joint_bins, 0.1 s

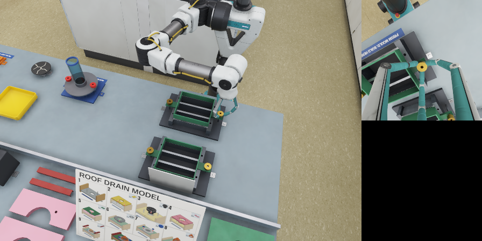R joints 98 23 -82 102 -87 98 -134, 460 23 928, 0 0 -100, 84 54 0, 24, tips 0 -18 198, 17 9 198, -15 10 198. Torso joints 267. Base. Camera 1179 -15 1861, -55 -11 -83, -27 96 5

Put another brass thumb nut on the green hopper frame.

129 128 126 128 129 126 174 13 128 127 129 126 129 128 128 128 128 129 128 128 128
